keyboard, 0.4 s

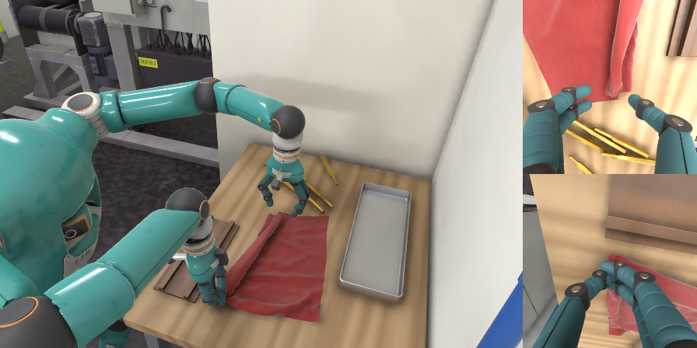R -85 681 482, 16 98 -7, 13 5 99, 0, tips 0 7 141, 12 -5 144, -12 -5 144. L 60 644 727, 0 100 0, -92 0 38, 50, tips 0 34 146, 12 -33 146, -12 -33 146. Base. Camera 1583, 1 60 80, 100 -1 0

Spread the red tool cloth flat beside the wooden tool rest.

L> a4 f15 s15 x1
